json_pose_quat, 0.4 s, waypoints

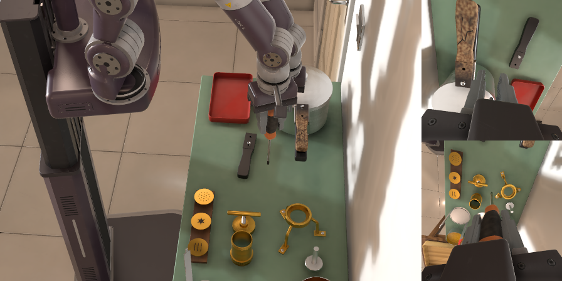R 383 -297 378, 0 0 -100, 98 20 0, 30. L 458 -73 195, 0 0 -100, -98 20 0, 22. Base. Camera 185 -1315 1534, 4 65 -76, 100 -9 -2
{"right": {"position": [0.383, -0.297, 0.378], "rotation": [0.001, 0.632, 0.775, -0.001], "gripper": 0.030}, "left": {"position": [0.458, -0.073, 0.195], "rotation": [0.003, 0.633, -0.774, -0.001], "gripper": 0.022}, "base": [0.000, 0.000, 0.000]}

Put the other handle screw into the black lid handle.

{"right": {"position": [0.384, -0.297, 0.378], "gripper": 0.021}, "left": {"position": [0.508, -0.084, 0.181], "rotation": [0.003, 0.647, -0.763, -0.002]}}
